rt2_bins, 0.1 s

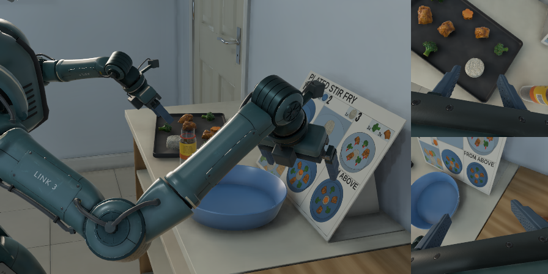R 604 -301 220, 47 44 -76, 67 -74 -1, 110. L 482 341 112, 60 11 -79, 21 -98 2, 68. Base. Camera 193 -1068 611, 27 89 -37, 96 -28 1

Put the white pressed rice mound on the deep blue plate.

0 128 128 128 128 128 128 0 131 130 121 128 128 128 97 128 128 128
